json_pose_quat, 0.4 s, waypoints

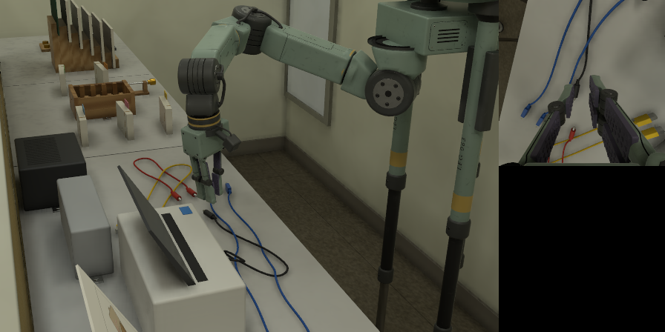R 682 75 82, -10 -5 -99, 88 45 -11, 20. Base. Camera 1047 1262 666, -32 -86 -39, -94 35 1
{"arm": {"position": [0.682, 0.075, 0.082], "rotation": [0.031, -0.521, -0.852, 0.048], "gripper": 0.020}, "base": [0.000, 0.000, 0.000]}

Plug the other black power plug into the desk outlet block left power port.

{"arm": {"position": [0.678, 0.050, 0.057], "rotation": [0.044, -0.599, -0.798, 0.055]}}
